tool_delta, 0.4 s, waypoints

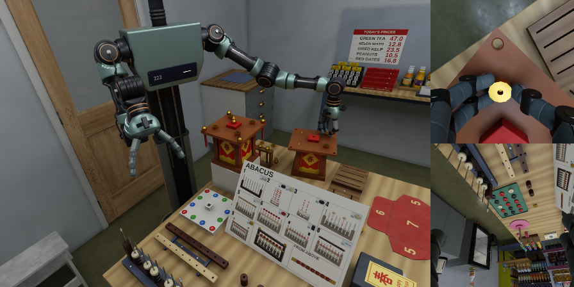R -205 397 577, 28 83 -49, 87 0 50, 126, tips 0 -75 146, 12 74 147, -12 74 147. L 504 601 1025, 0 100 1, 28 1 -96, 16, tips 0 17 145, 12 -16 146, -12 -15 146. Base. Camera 795, -4 52 86, 100 8 0

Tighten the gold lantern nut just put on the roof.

R500500500500500500500i500500500m500500500 L498499500499500606485t500494498i500507498m500507498 B500500500
